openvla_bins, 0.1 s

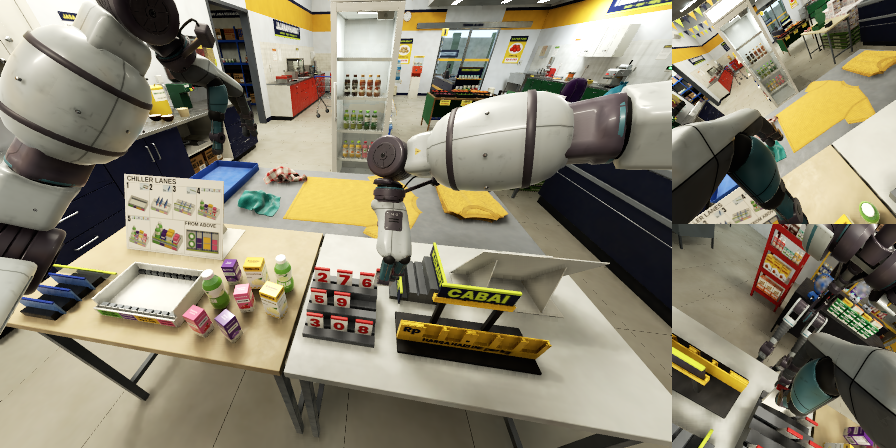R 123 110 530, 1 74 67, -14 67 -73, 0, tips 21 48 153, 31 67 156, 5 70 154. L -244 -210 551, 1 80 60, -22 59 -78, 119, tips 22 14 152, 30 -130 154, 6 -130 154. Base. Camera 641, 0 -80 -60

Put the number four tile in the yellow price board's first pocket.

145 135 120 130 129 127 0 128 128 128 128 128 128 128 128 128 128 128 128 128 128 128 255 128 128 128 128 128 128 128 128 128 128 128 128
